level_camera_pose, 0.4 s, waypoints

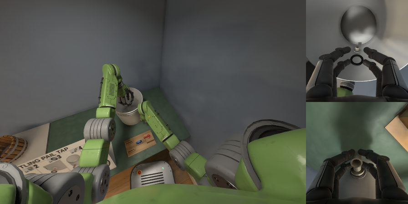R -54 756 381, -3 97 25, -44 21 -88, 5, tips 19 -11 145, 18 10 145, -18 15 145, -18 -15 145. L -178 601 431, 19 98 -8, 37 1 93, 30, tips 18 23 147, 18 -23 147, -18 -23 147, -18 23 147. Base. Camera 820, 0 82 58, 100 0 0
R487689345497597525456521412005t500500500i500500500m500500500r500500500 L456650358519598492537501593030t500500500i500500500m500500500r500500500 B500500500

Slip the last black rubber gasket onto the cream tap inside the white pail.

R487689345496597525456521412000t499504498i501494497m501480491r501519492 L458675358518598493538500593030m500507498r500493498 B500500499
